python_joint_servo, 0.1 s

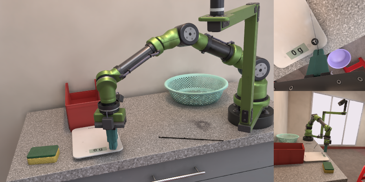R joints -46 56 16 60 -37 78 -76, 334 454 45, 0 0 -100, -91 -42 0, 1. Camera -221 1122 540, 52 -78 -34, -84 -53 -7
arm.servo_j([-0.795, 0.984, 0.287, 1.041, -0.643, 1.356, -1.323])
arm.gripper.move(0.001)

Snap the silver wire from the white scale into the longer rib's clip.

arm.servo_j([-0.782, 0.903, 0.271, 1.188, -0.594, 1.269, -1.136])
arm.gripper.move(0.005)
